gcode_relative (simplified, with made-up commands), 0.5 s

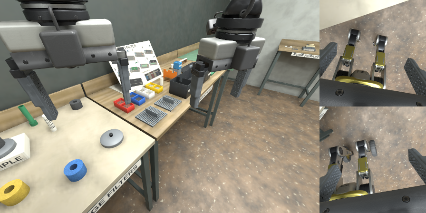R 315 -253 1110, 0 0 -100, 0 -100 0, 110. L 342 6 1140, 0 0 -100, 0 -100 0, 110. Base. Head -22 36. Camera 121 -33 1268, 75 -31 -58, -38 -93 0

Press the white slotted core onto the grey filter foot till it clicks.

M100 (base) 56.4 -7.8 -15.6
